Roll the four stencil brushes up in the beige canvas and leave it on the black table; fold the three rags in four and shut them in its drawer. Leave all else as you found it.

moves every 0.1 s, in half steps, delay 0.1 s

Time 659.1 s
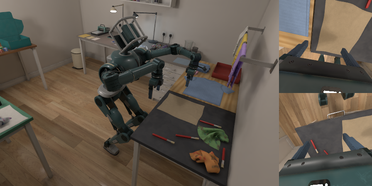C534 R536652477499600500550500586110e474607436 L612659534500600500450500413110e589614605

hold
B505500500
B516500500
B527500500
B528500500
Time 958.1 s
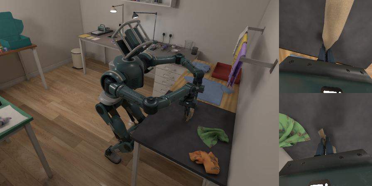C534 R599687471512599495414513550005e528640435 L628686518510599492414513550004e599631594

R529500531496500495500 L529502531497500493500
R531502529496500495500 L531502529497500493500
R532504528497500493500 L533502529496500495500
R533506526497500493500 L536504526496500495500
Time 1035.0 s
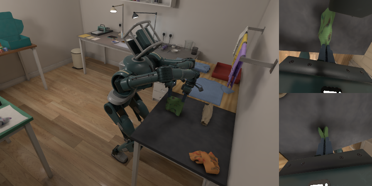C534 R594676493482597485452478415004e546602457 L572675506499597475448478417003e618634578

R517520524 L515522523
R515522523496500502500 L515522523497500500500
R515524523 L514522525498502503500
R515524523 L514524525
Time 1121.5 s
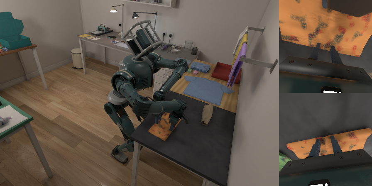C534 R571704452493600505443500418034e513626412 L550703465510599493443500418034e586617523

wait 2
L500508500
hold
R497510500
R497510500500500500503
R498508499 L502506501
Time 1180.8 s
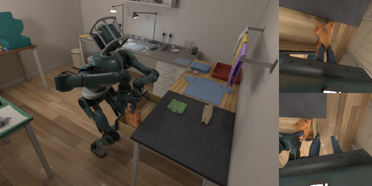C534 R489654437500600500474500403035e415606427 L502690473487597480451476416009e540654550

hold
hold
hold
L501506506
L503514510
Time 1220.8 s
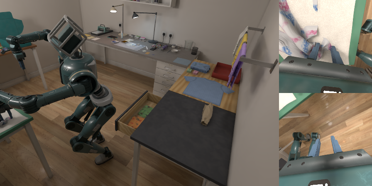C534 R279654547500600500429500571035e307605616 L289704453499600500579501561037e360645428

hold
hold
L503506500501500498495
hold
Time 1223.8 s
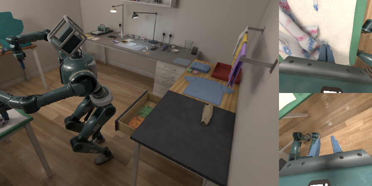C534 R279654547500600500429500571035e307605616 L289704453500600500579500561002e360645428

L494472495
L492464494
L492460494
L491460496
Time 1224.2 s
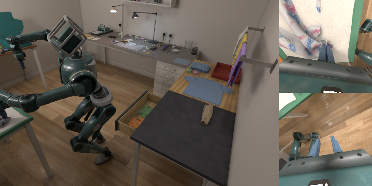C534 R279654547500600500429500571035e307605616 L288698452500600500579500561002e359641429

L491460496
L492460494
L494462495
L494460495
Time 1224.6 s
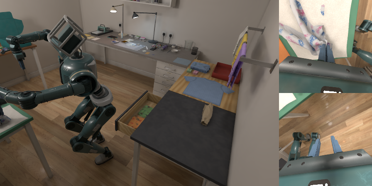C534 R279654547500600500429500571035e307605616 L286689451500600500579500561002e358637430

L492460497
L492462497
L492462497
L494462495
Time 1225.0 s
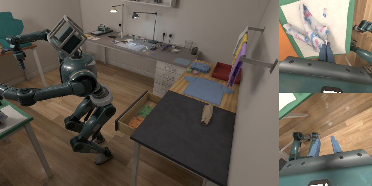C534 R279654547500600500429500571035e307605616 L284679450500600500579500561002e357633432

L492460497
L494460498
L495460496
L495462496e495472514
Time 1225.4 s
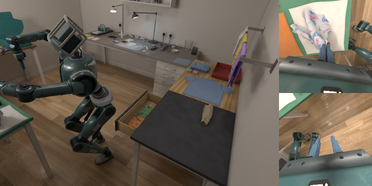C534 R279654547500600500429500571035e307605616 L283670449500600500579500561002e355629435

L494464498
L494468498
L496476499
L498484499
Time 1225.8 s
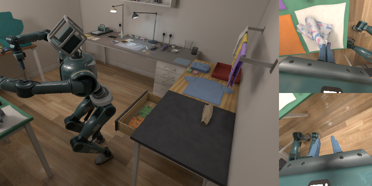C534 R279654547500600500429500571035e307606616 L282664449500600500579500561002e354624438

L498490499
hold
hold
hold
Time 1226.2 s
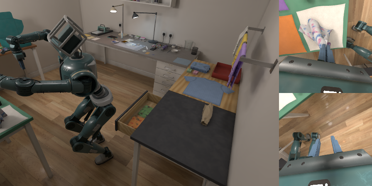C534 R279654547500600500429500571035e307606616 L281662448500600500579500561002e354623439

hold
hold
hold
hold
L502486501500502500500
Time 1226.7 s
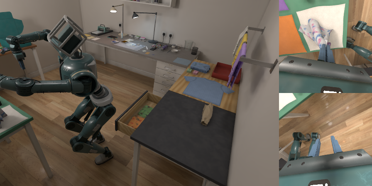C534 R279654547500600500429500571035e307606616 L281662449500600500579500561002e354623439

L503468502
L504454505500502500500
L505446506498504499500
L508442506
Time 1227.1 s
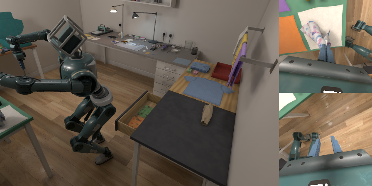C534 R279654547500600500429500571035e307606616 L282653449500600500580500560002e354619442

L513442507500504500500
L514444508
L516444509500502500500
L516446512498504499500
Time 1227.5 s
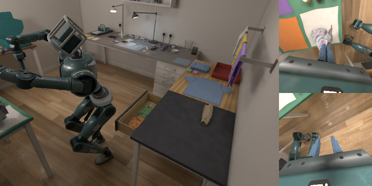C534 R279654547500600500429500571035e307606616 L285642451500600500581500558002e355613444

L516446512
L519448511500504500500
L525450510500506500500e517464500
L529452511500506500500e524456498
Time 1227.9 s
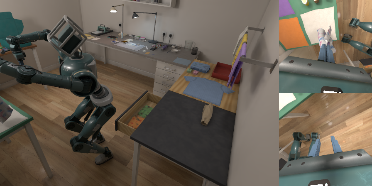C534 R279654547500600500429500571035e307606616 L289630453500600500583500555002e357606446

L532452513500504500500e528456495
L535456513501504498500e529460494
L538458512501506498500e530462492
L542462513500506500500e533466485
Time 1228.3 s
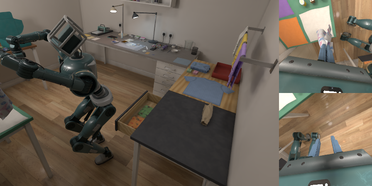C534 R279654547500600500429500571035e307606616 L296620456501600500585500552002e363597445

L546466515500504500500e536468481
L547470517e540466482
L549476518e545464486
L550484516e545466486
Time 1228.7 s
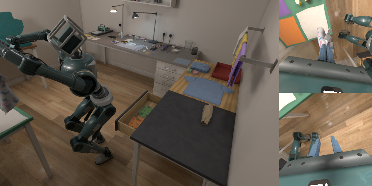C534 R279654547500600500429500571035e307606616 L307612460500600500587500550002e372589441

L544488514e536478484
L535492510e525488486
L524494508e517492490
L512498504
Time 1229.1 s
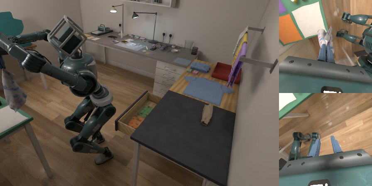C534 R279654547500600500429500571035e307606616 L315610463500600500587500550002e379586438

hold
hold
hold
hold
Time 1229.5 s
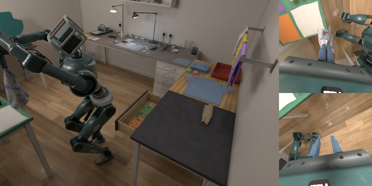C534 R279654547500600500429500571035e307606616 L315610463500600500586500550002e379585437

hold
hold
hold
hold
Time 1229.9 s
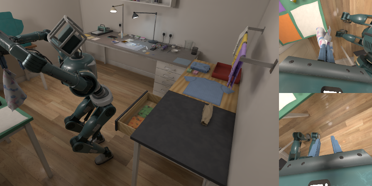C534 R279654547500600500429500571035e307606616 L315610463500600500587500550002e379585437

hold
hold
hold
hold
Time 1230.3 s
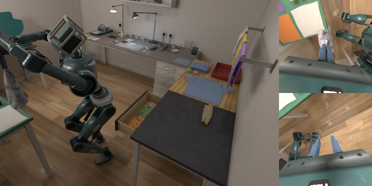C534 R279654547500600500429500571035e307606616 L315610463500600500587500550002e379585437

hold
hold
hold
hold
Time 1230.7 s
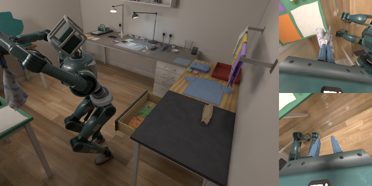C534 R279654547500600500429500571035e307606616 L315610463500600500587500550002e379585437

hold
hold
hold
hold
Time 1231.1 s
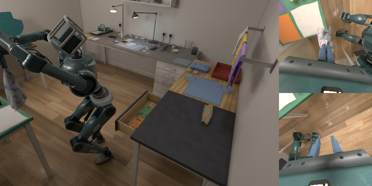C534 R279654547500600500429500571035e307606616 L315610463500600500587500550002e379585437

hold
hold
hold
hold
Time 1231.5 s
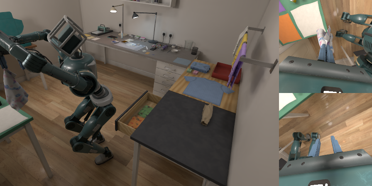C534 R279654547500600500429500571035e307606616 L315610463500600500587500550002e379585437

hold
hold
hold
hold
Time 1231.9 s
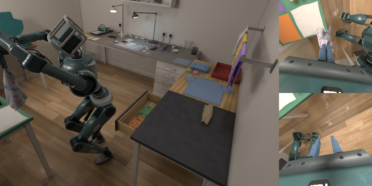C534 R279654547500600500429500571035e307606616 L315610463500600500587500550002e379585437

hold
hold
hold
hold
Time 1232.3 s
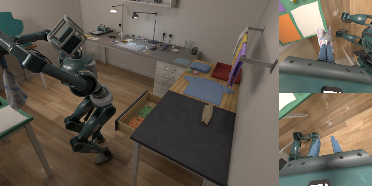C534 R279654547500600500429500571035e307606616 L315610463500600500587500550002e379585437

hold
hold
hold
hold
